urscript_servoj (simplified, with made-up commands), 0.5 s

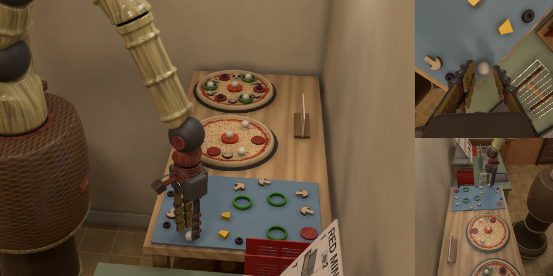R joints 14 22 39 93 0 25 -64, 540 -130 52, 1 0 -100, 76 -65 1, 35. Torso joints 335. Base. Camera 827 -1168 1042, -19 81 -56, 97 22 0
servoj([0.2521, 0.3888, 0.6806, 1.6177, 0.0006, 0.4436, -1.1172])
rq_move(188)
set_torso([0.335])
set_base([0.000, 0.000, 0.0000])

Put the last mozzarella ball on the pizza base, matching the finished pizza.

servoj([0.2511, 0.4211, 0.6931, 1.6000, 0.0008, 0.4151, -1.1161])
set_base([0.000, 0.000, 0.0001])
